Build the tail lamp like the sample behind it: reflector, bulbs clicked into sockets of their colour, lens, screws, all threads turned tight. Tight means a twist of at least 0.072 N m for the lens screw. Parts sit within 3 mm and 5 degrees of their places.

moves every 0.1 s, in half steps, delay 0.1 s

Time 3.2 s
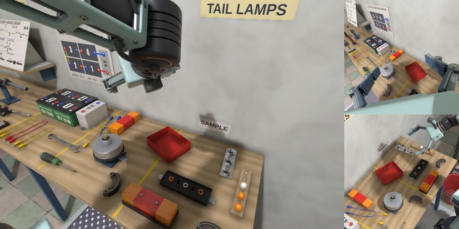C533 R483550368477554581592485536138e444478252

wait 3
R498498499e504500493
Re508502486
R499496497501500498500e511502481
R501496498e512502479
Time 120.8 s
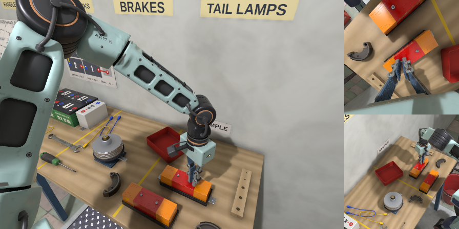C533 R523634351500600500455500589008e452514336

R502504501500614500500e473536526
R503504499500614500500
R503504499498616499500e477538524
R503504499497616501500
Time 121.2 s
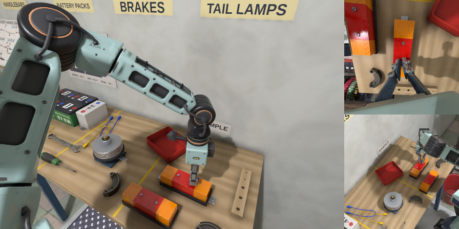C533 R523634351500600500535500594008e447520340

R503504499500614500500e479538520
R503504499500616500500
R501504498497614501500e483538518
R502504497499614502500
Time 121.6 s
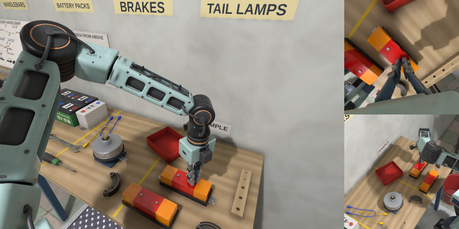C533 R523634351500600500593500536008e443527344

R501504498500616500500e485536514
R501504498498616499500
R501504498497606501500e486534513
R499504497499568502500
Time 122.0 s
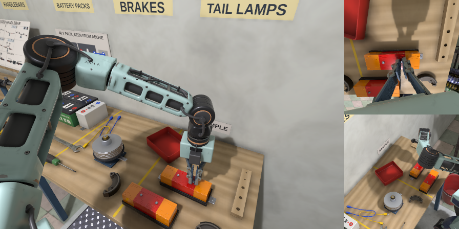C533 R523634351500600500590500456008e441534346

R500504500500528500500
hold
hold
R500504500498500499522
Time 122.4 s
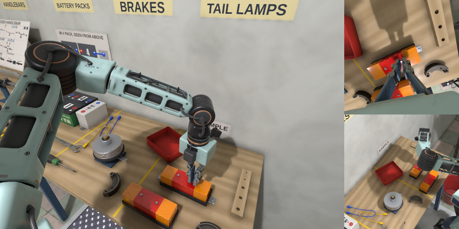C533 R523634351500600500579500439008e440534347

hold
hold
R500504500
hold
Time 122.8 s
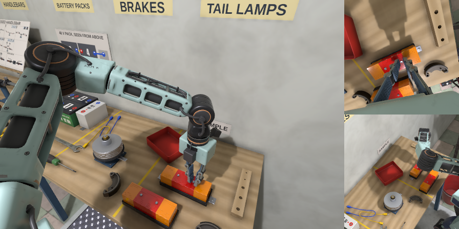C533 R523634351500600500579500439027e440535347

hold
hold
hold
R500500500
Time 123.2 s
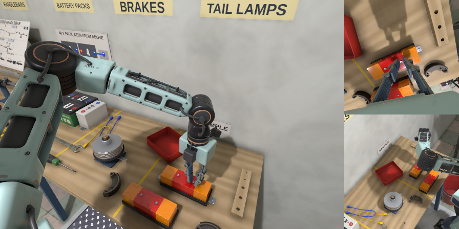C533 R523634351500600500579500439027e440535347

R500486500
R500466500
R497444498
R492432493e484468484
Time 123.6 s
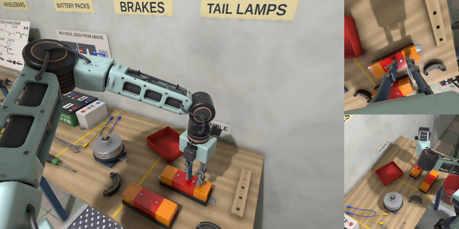C533 R523629351501600500579499439030e439531345

R489428487e481466480
R487432483e480466479
R487438483e482468478
R487444483e485474482
